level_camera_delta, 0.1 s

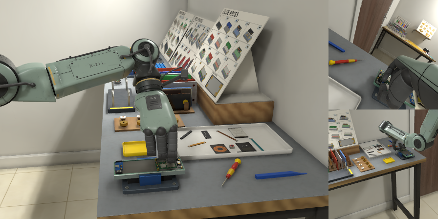R 10 389 701, 11 99 -3, 14 -4 -99, 0, tips 22 42 129, 25 68 131, 8 52 82, -13 49 73. Base. Camera 425, 0 35 94, 100 0 0

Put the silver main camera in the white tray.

R501488500500500503501t501505498i501495497m500500497r500501498 B500500500
